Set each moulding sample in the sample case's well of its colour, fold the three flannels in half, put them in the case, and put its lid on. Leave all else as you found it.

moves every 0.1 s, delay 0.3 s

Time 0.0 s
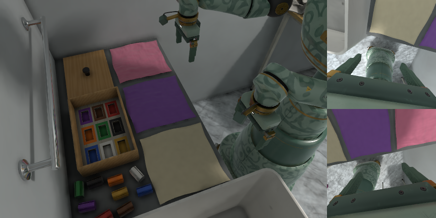C554 R523646428500600499465501594110e595599432 L565651341499600500465500594110e636599327

hold
R494496494499500504500
R485491485496500510500
R479487478494500514500
R477486477495500516500e506499483
R477486477495500516500e506500494
R477486477494500516500e505501501
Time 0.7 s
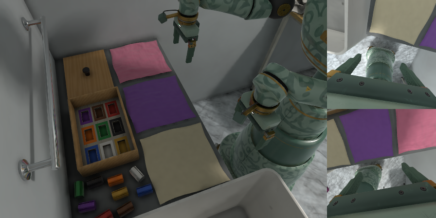C554 R518644424490599495465501594110e595599429 L565652341499600500465500594110e636599327

R477486477494500516500e504501499
R477485477494500516500e504501499
R478485477494500516500e503501502
R478485477494500516500e503501500
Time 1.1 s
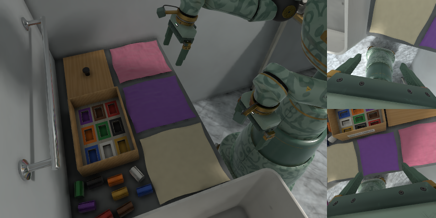C554 R508638414468594487465500594110e597598425 L565652341499600500465500594110e636599327

R478485478494500516500e502500500
R478484477494500516500e501500499
R478484477495500516500e499500501
R479484477495500516500e498500500
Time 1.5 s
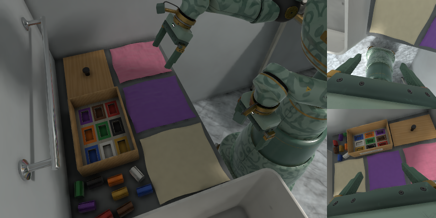C554 R498631404447582480465500594110e598599424 L565652341499600500465500594110e636599327

R485488484496499512500e499500501
R494495493e500500501
R499499499499500501500e500500501
hold
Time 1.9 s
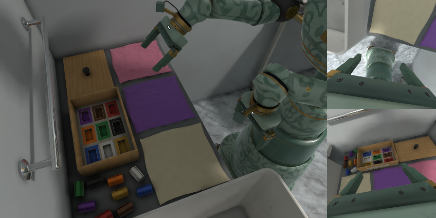C554 R488624394429565474465500594110e597599424 L565652341499600500465500594110e636599327

hold
Le499500496
Le498500490
hold
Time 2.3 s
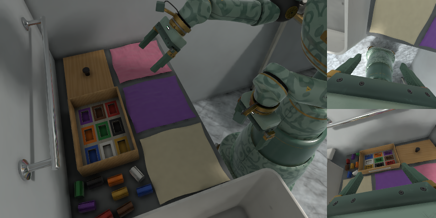C554 R488624393428564473465500594110e597598424 L565652341499600500465500594110e636599327

R500500500
hold
hold
hold
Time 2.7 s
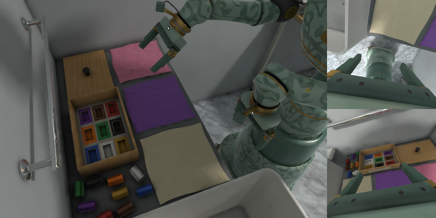C554 R488624393428564473465500594110e597599424 L565652341499600500465500594110e636599324

Re498501511
Re495501519
hold
hold
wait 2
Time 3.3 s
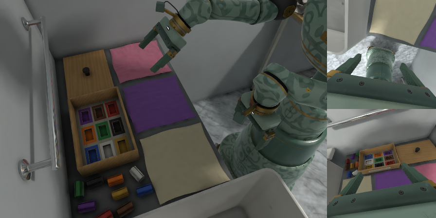C554 R488624393428564474465500594110e596599428 L565652341499600500465500594110e636599324

B502496500
B506488500
B512478500
B517469500
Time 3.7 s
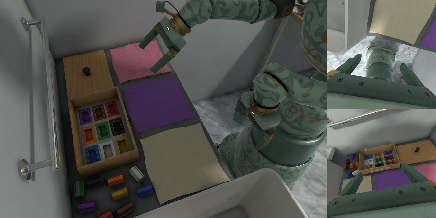C554 R488624393428565473465500594110e595599430 L565652341499600500465500594110e635599324

B521460500
B524453500
B527448500
L500499501 B529445500
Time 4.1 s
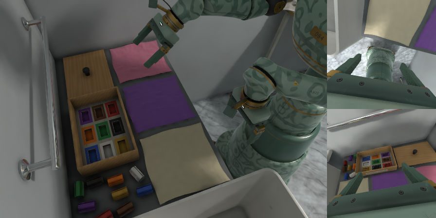C554 R481624400428564474465500594110e589599436 L558651347499600500465500594110e628599331

B530443500
B530442500
B529444500
B528448500
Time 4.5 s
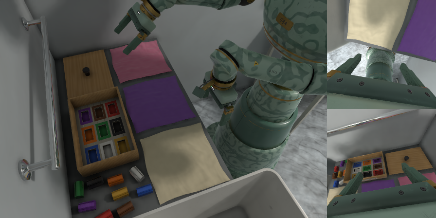C554 R462624417428564473465500594110e570599452 L539651364499600500465500594110e610599347

B525454500
B521461500
B516469500
B511478500
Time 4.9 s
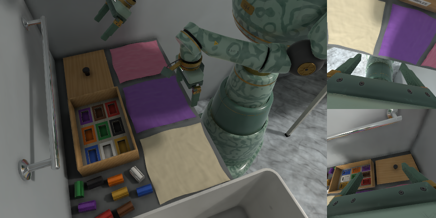C554 R441624435428565473465500594110e549599471 L518651383499600500465500594110e589599366

B506487500
hold
hold
hold
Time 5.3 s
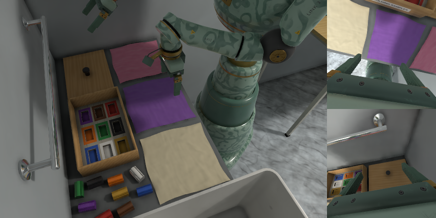C554 R429624446429565473465500594110e538599481 L506651394500600499465500594110e578599376

hold
hold
hold
hold
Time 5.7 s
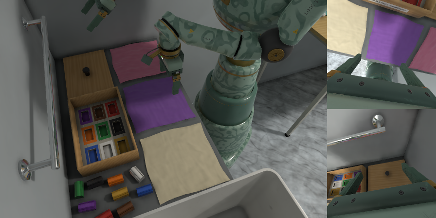C554 R429624446428564473465500594110e537599482 L506651394499600500465500594110e577599377

hold
R500499500 L500499500
Re498507501 Le500508503
Re497513501 Le500514505
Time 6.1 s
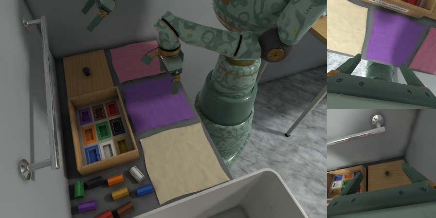C554 R429624446428565473465500594110e537599482 L506651394499600500465500594110e577599377

Re497516501 Le500517507
Re496514501 Le500515507
Re497513501 Le499513506
R500500500 L500500500
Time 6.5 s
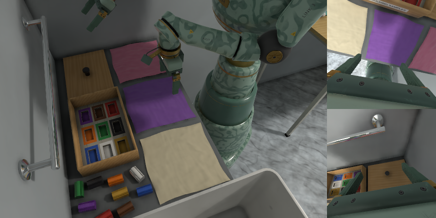C554 R429624446428565473465500594110e536603483 L506651394499600500465500594110e577604379

hold
R500499500
hold
hold
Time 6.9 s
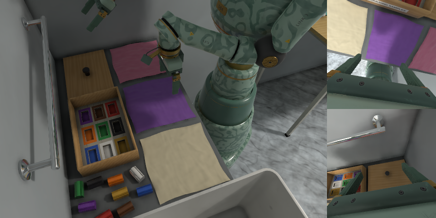C554 R429624446428565473465500594110e535607483 L506651394499600500465500594110e577607380

hold
Re499504501 Le500504503
hold
hold
hold
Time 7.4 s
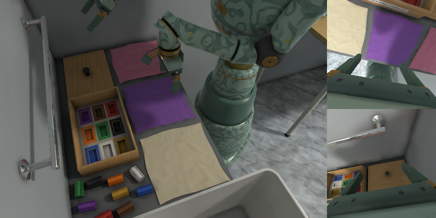C554 R429624446428565473465500594110e535606483 L506651394499600500465500594110e577607380

hold
hold
L497501500500501501500
L490503500500502503500e494500488
L483507497500504505500e488498476
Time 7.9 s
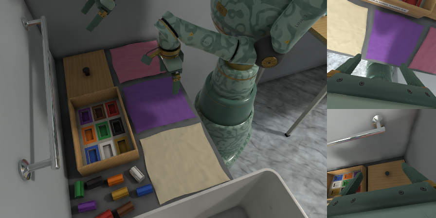C554 R429624446428564473465500594110e535607483 L506651394499600500465500594110e577608381

L477511491500505506500e484495465
L473514483500505507500e481490456
L471516471500504508500e479484450
L470517457499502508500e480478446
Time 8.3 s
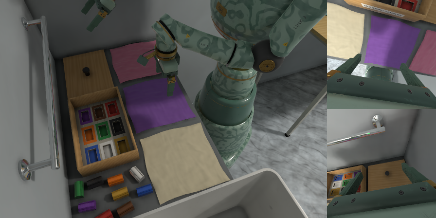C554 R429624446428565473465500594110e535608483 L499654393493600499470498595110e572607372

L471515442497499509500e482473445
L473511430497497509500e487470448
L476505424497496509500e491469453
L481499427496495509500e494472460
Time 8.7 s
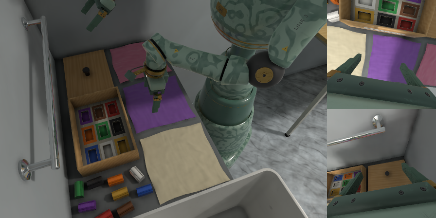C554 R429624446428564473465500594110e535608483 L488661379483599498473498596110e565601356

L486495437496495507500e497476469
L491494455498496505500e499483480
L495496476499498503500e501491490
L499498492e501497497
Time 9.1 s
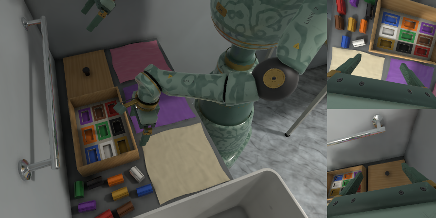C554 R429624446428565473465500594110e535608483 L478663348471595490468500595110e560588336

Le501499499
hold
hold
hold
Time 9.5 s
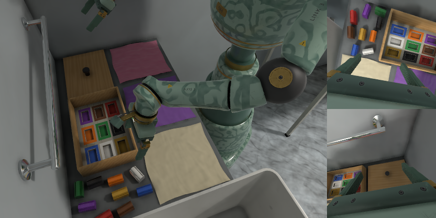C554 R429624446428564473465500594110e535608483 L476661338468594489465500594110e560584330

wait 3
L500499501
R500502500e503502491
R501506501e506505482 Le502504496
R501509500e506508480 L501499500e502507494
R500512500e504511486 Le502509493
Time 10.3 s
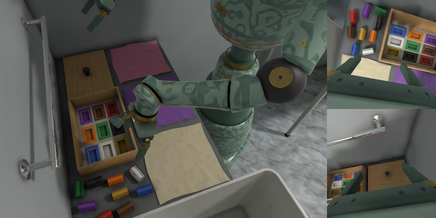C554 R429624446428564473465500594110e535608481 L476661339468594488465500594110e560584330

R500514500e501515493 Le502510492
R500517501e500518498 Le502512491
R500518500e500520499 Le502513490
R501520500e500521500 L500499500e501514490
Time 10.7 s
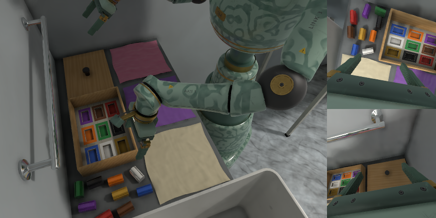C554 R429630446428564473465500594110e537613475 L476661339468594488465500594110e561587327

R501520500e500522500 Le501514490
R500520500e499522500 Le500514490
R500519500e499521500 Le500514491
R500518500e499520500 Le500514492
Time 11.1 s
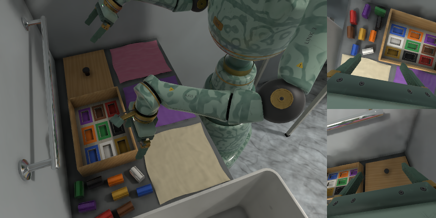C554 R429639446428565473465500594110e537622475 L476661339468594488465500594110e561593323

R501517500e499519500 Le499513493
R500515500e499517500 L500501500e499511493
R500512501e499514500 Le499509495
R500509500e500510500 Le499507496
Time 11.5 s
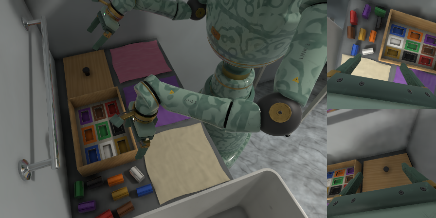C554 R429646446428565473465500594110e537629475 L476661339468594488465500594110e561598320

R501506500e500507500 L501500500
R501503500
hold
hold
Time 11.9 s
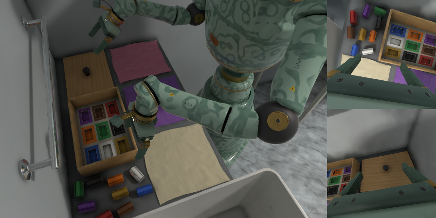C554 R429651446428564473465500594110e536635475 L476661339468594488465500594110e561602318

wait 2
R500499500 L500499500
Re498505500 Le500503498
Re497508500 Le499506497
Re497511500 Le499507496
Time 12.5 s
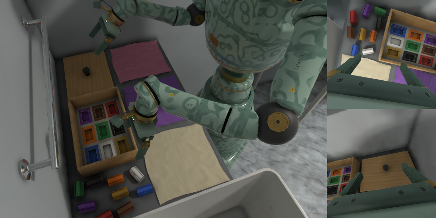C554 R429652446428564473465500594110e536636475 L476661339468594488465500594110e561603318

R500498500e495512500 L500498500499500501500e498507495
Re494515501 Le498509494
Re493517501 L500499500500500500500e497511494
Re492518501 Le496511493
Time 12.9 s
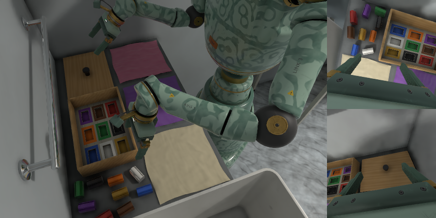C554 R429651446428565473465500594110e535639475 L476661338468594488465500594110e560605316

Re490519501 Le496512493
Re489520501 Le496513493
Re488520501 Le495513492
Re487520502 Le495512492
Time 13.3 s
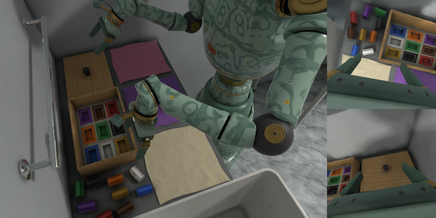C554 R429651446428564473465500594110e533646476 L476661338468594488465500594110e559609314

Re486520502 Le494512493
Re485519502 Le494512493
Re485519502 Le494512493
Re483519503 Le493512493
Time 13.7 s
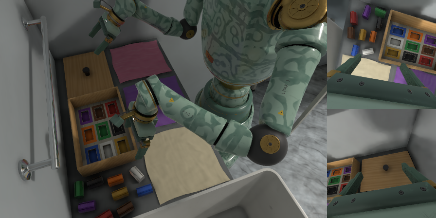C554 R429651446428564473465500594110e526657476 L476661339468594488465500594110e557616309

Re482519504 L500500500e493512493
Re481517504 Le493511493
R500500500e483514503 Le494509494
Re487511503 L500500501e494507496
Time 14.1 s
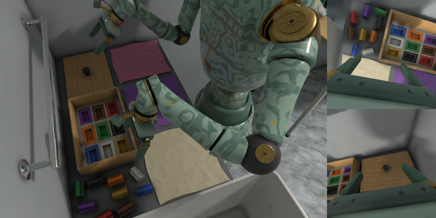C554 R429651446428564473465500594110e521663477 L476661339468594488465500594110e555620307

Re489509503 Le495505497
L501501500
R500501500e495504501 Le498503498
Re497503501
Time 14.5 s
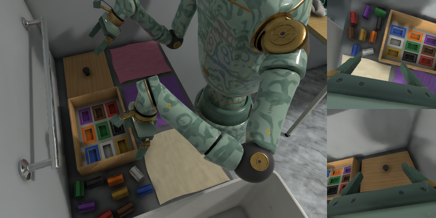C554 R429651446428565473465500594110e512670479 L476661339468594488465500594110e552625304

hold
hold
hold
hold
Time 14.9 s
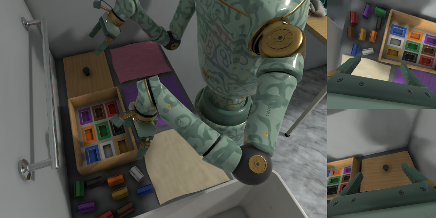C554 R429652446428565473465500594110e511672479 L476661339468594488465500594110e551625304

hold
B502500500
B507500500
B512500500
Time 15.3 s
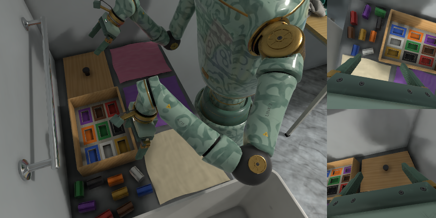C554 R429652446428565473465500594110e511672479 L476661339468594488465500594110e551625304

B517500500
B520500500
B520500500
B519500500
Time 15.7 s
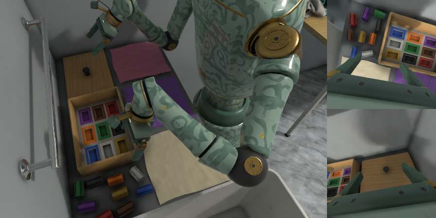C554 R425652445428565473465500594110e509672479 L473661337468594488465500594110e549625303

R501499501 B516500500
B512500500
B507500500
hold
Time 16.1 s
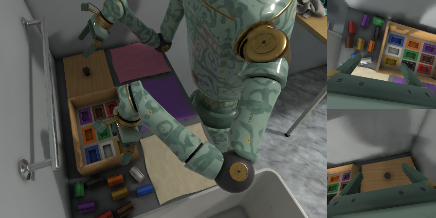C554 R417652442428565473465500594110e501672476 L465661334468594488465500594110e541625300

hold
hold
hold
L499501498500500500488
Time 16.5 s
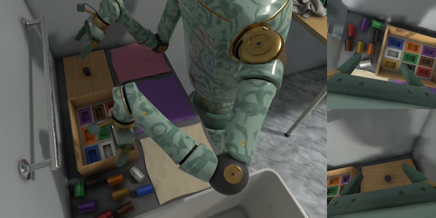C554 R415652441428565473465500594110e497672474 L462661333468594488465500594110e538625299

L494506489500501500500
L489511479500502501484
L487514473500503501500
L487514472500503501488
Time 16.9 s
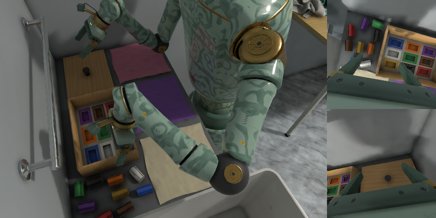C554 R415652441428565473465500594110e497672474 L462662333468594488465500594098e538625299

L486514473500503501500
L486515474499503501488
L486514473499503502500
L486514473500503502488
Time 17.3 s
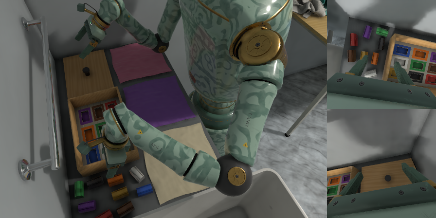C554 R415652441428565473465500594110e497672474 L456668321467594490469500595073e540628299

L486514473500503501500
L485514474499503501487
L485514474499503501500
L487512475500503501500
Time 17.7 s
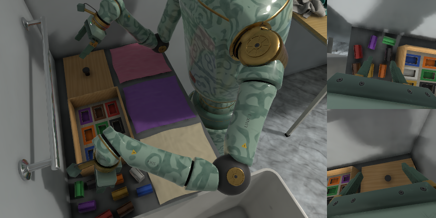C554 R415652441428565473465500594110e497672474 L450675309465593491474499596049e540631300

L492507485
L497501495
L499499500499500501500
L500499501
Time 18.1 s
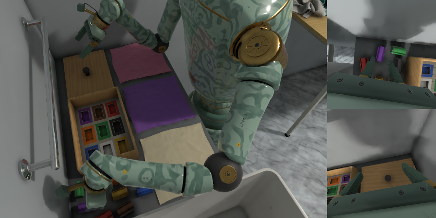C554 R415652441428565473465500594110e497672474 L444681298464593492478500598036e537632302

hold
L500500500
L497507500500500502500
L494514499499501504500
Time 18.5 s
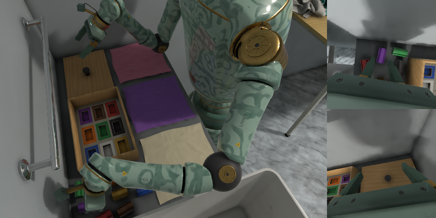C554 R415652441428565473465500594110e497672474 L444681298464593492478500598036e536632303

L492517498499501505500
L493516498499500504500
L495512499499500503500
L497508500
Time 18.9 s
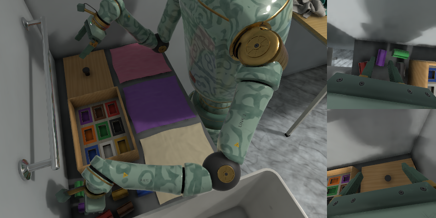C554 R415652441428565473465500594110e497672474 L441686297459591491479500598036e536635304

L497506499
L498505499
L499502500
hold
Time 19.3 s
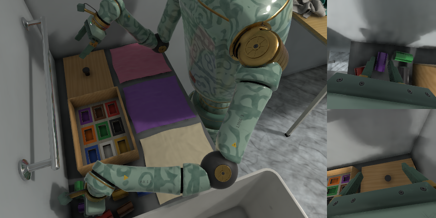C554 R415652441428565473465500594110e497672474 L440690297457590491479500598036e536637305

hold
L500499500500500500496
hold
L500499501500500500496
hold
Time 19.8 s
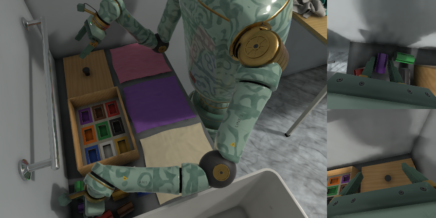C554 R415652441428565473465500594110e497672474 L439691297457590491479500598036e535637306

L501500500500500500496
L501500500
L501500500500500500496
hold
